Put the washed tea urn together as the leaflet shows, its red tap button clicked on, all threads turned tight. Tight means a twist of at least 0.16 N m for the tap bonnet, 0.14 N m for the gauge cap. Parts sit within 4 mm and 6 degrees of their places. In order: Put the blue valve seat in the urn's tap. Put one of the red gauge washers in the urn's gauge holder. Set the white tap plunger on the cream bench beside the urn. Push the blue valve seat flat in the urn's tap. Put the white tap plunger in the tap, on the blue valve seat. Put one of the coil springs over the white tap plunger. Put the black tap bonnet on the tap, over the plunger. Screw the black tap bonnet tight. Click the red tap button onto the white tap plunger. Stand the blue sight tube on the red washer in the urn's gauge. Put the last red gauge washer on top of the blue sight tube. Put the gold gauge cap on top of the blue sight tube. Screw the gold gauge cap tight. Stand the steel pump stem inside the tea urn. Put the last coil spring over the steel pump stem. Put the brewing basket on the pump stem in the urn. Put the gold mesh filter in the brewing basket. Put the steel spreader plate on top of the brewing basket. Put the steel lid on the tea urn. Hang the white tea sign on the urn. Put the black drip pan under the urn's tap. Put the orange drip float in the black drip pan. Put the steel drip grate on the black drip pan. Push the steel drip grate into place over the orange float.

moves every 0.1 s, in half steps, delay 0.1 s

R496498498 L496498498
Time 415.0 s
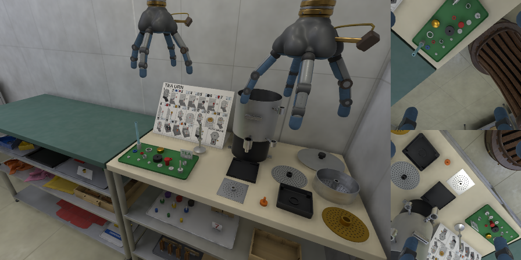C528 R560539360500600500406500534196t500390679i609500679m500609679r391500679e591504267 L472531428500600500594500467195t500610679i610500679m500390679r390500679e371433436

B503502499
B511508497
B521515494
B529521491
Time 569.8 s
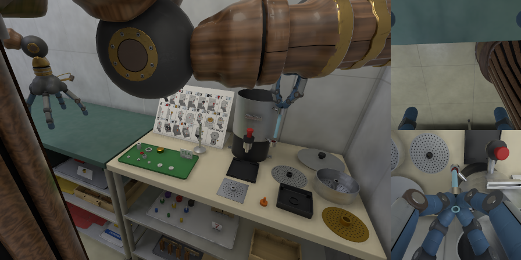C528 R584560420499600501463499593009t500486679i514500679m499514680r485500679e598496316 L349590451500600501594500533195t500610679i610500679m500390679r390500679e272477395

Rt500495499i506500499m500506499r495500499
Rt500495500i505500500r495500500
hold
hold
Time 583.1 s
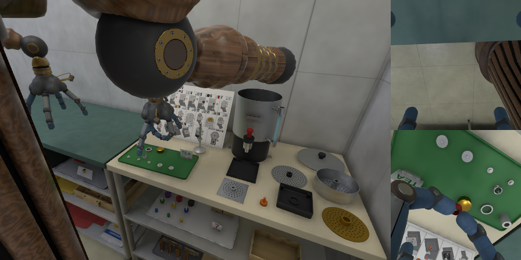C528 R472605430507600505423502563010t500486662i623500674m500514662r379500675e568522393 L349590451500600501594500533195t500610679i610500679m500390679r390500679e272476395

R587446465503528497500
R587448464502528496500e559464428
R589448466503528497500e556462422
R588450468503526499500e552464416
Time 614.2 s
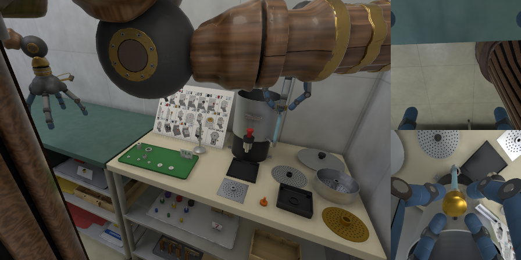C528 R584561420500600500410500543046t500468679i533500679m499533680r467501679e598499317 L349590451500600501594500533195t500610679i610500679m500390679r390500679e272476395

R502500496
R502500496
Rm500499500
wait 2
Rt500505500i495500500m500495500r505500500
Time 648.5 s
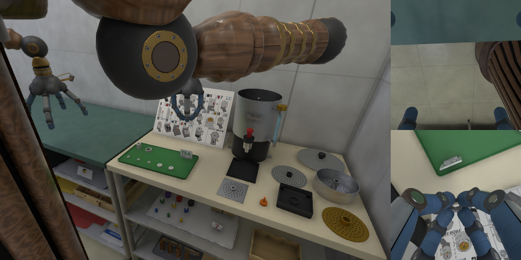C528 R499581443500600500497500600013t500485679i516501679m500517679r483500679e581504378 L349590451500600501594500533195t500610679i610500679m500390679r390500679e272476395

R587438509e524462454
R587440509499502497500
R587438509r510501495
R591442511501500498500
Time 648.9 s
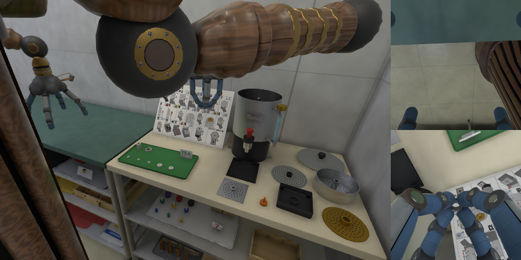C528 R519567445501600500497500600013t500485679i516501679m500517679r483500679e587496366 L349590451500600501594500533195t500610679i610500679m500390679r390500679e272476395

R594446510e516474459
R596450511e511472465
R596454511
R600462510
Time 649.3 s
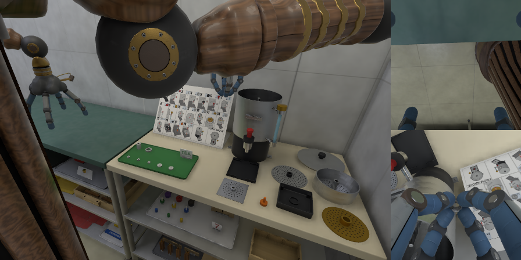C528 R540556448500600500497500600013t500485679i516501679m500517679r483500679e591491357 L349590451500600501594500533195t500610679i610500679m500390679r390500679e272476395

R602468511e508494477
R604476512500500500500e505494483
R602486511e504496485
R586502509e504506491
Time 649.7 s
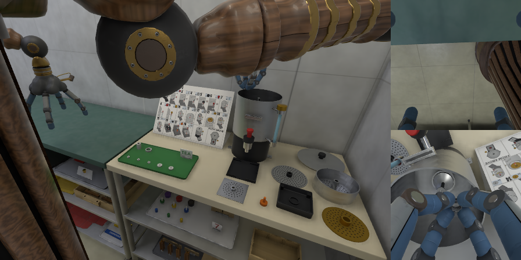C528 R563551451499600500497500600013t500485679i516501679m500517679r483500679e592490351 L349590451500600501594500533195t500610679i610500679m500390679r390500679e272476395

R565518506e503514499
R538534503e503518499
R513538499
R501524498
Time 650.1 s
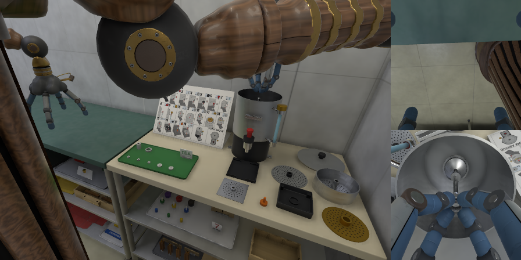C528 R572557453500600499497501600013t500485679i516501679m500517679r483500679e593494350 L349590451500600501594500533195t500610679i610500679m500390679r390500679e272476395

hold
R499498497
hold
Rt499509495r509500496
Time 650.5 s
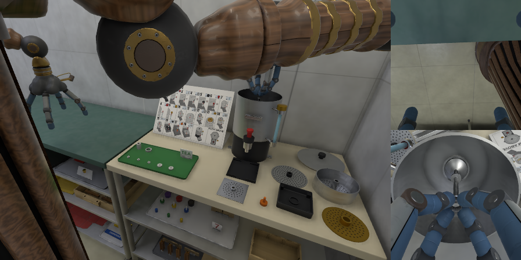C528 R572558453500600500497500600013t500485679i516501679m500517679r483500679e593495350 L349590451500600501594500533195t500610679i610500679m500390679r390500679e272476395

hold
hold
R499516497501500503500
R499532497
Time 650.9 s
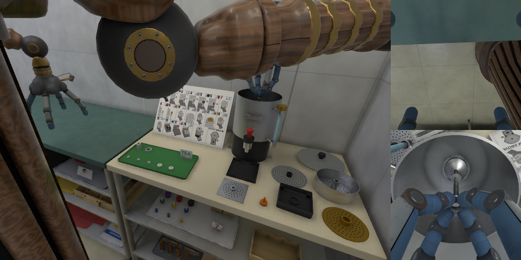C528 R572560453500600500497500600013t500485679i515501679m500517679r482500680e593496350 L349590451500600501594500533195t500610679i610500679m500390679r390500679e272476395

R501546498
R499554497
R499568497e501532503
R499576497e500536504
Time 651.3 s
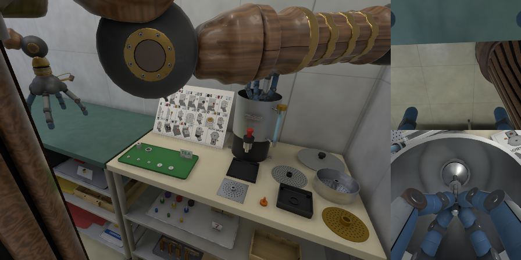C528 R572572453499600500497500600013t500485679i515501679m500517679r482500680e594503350 L349590451500600501594500533195t500610679i610500679m500390679r390500679e272476395

R499564497e499534508
R499544497
R501520498
hold
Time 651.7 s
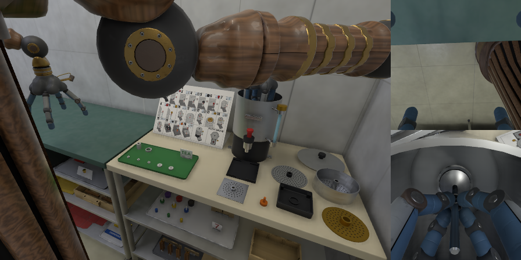C528 R572583453499600500497500600013t500485679i515501679m500517679r482500680e594508350 L349590451500600501594500533195t500610679i610500679m500390679r390500679e272476395

Rt499509495i488501493
hold
R499500497t499507496i491500495m500491495r507500496
Rt500502499i497500499m500497499r503500499
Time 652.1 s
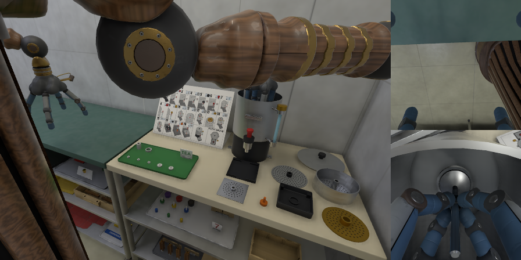C528 R572583453499600500497500600013t500485679i515501679m499518679r482500680e594508350 L349590451500600501594500533195t500610679i610500679m500390679r390500679e272476395

Rt500499500i501499500m501500500r499500500
Rt500498500i502499500m501501500r499500500
Rt500498500i502499500m500502500r498500500
Rt500498500i502500500m500502500r498500500
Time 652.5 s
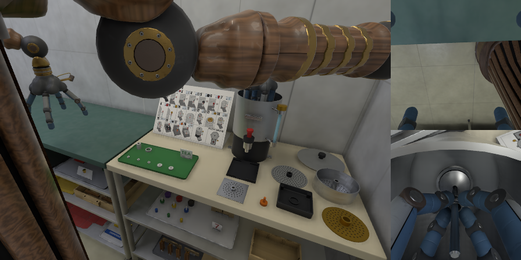C528 R572583453499600500497500600017t500483679i517501679m500519680r481500680e594508350 L349590451500600501594500533195t500610679i610500679m500390679r390500679e272476395

Rt500495500i506500500m500505500r495500500
Rt500495500m500504499r496500499
Rt500496500
hold
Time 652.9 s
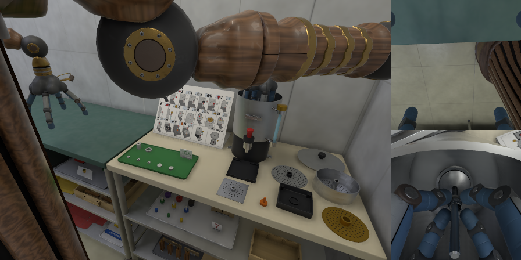C528 R572583453499600500497500600026t500478679i523501679m500523679r477500679e594508350 L349590451500600501594500533195t500610679i610500679m500390679r390500679e272476395

hold
hold
R501472498t500498500i502499500m500501500r499500500
R501444498
R501420498e497458507
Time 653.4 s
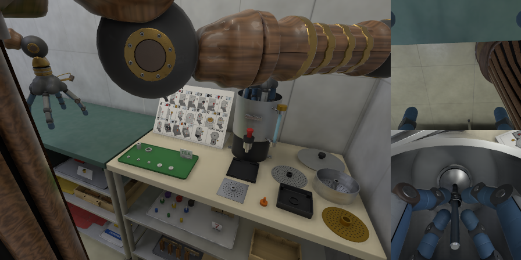C528 R572577453499600500497500600029t500476679i524500679m500524679r476500679e594506350 L349590451500600501594500533195t500610679i610500679m500390679r390500679e272476395

R502406496e496444505
R502400496
R502410494
R515434485
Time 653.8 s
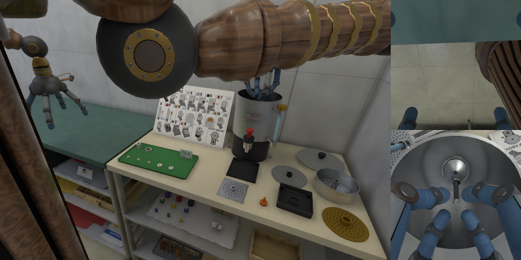C528 R572557452499600501497499600030t500475679i525500679m500525679r475500679e593495350 L349590451500600501594500533195t500610679i610500679m500390679r390500679e272476395

R532460470499500502500
R552486450e512496453
R570504434501500503500e517506431
R577514428502500505500e516516426
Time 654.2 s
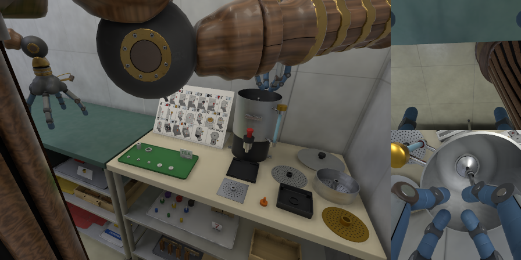C528 R583552443498600501497499600030t500475679i525500679m500525679r475500679e596493339 L349590451500600501594500533195t500610679i610500679m500390679r390500679e272476395

R577520428e513518429
R574532429e510522437
R570542434499500502500e507528442
R563556440
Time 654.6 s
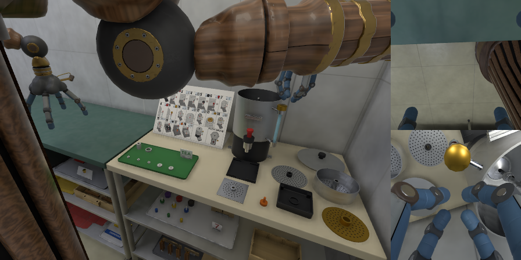C528 R600559428495600501497499600030t500475679i525500679m500525679r475500679e598498323 L349590451500600501594500533195t500610679i610500679m500390679r390500679e272476395

R558564442
R553570442499500497500
R550572443e501534457
R548574444e498534460
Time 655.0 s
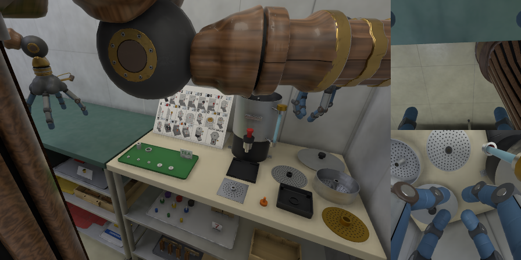C528 R612575415495600501497499600030t500475679i525500679m500525679r475500679e599507311 L349590451500600501594500533195t500610679i610500679m500390679r390500679e272476395

R547574446500500496500e496538459
R547574446e495538465
R547574446e493536465
R547574446499502497500e493538471
